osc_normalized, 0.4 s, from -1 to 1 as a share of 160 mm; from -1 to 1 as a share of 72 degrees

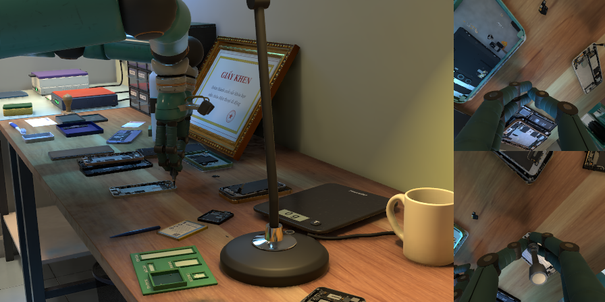R 514 -114 60, 1 0 -100, -72 -69 -1, 3, tips 0 -9 145, 12 8 146, -12 13 145. L 563 42 38, -28 -12 -95, -70 -65 29, 0, tips 0 6 145, 12 -4 146, -12 -3 146. Base. Camera 71 -1256 391, 43 87 -25, 90 -45 -2

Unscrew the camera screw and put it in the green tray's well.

[0.001, 0.001, 0.031, 0.000, 0.000, 0.000, 1.00, 0.000, -0.037, 0.031, 0.000, 0.037, 0.018, 0.000, 0.031, 0.019, 0.000, 0.000, 0.000, 0.000, 0.000, 0.000, 1.00, 0.000, 0.000, 0.000, 0.000, 0.000, 0.000, 0.000, 0.000, 0.000, 0.000, 0.000, 0.000]
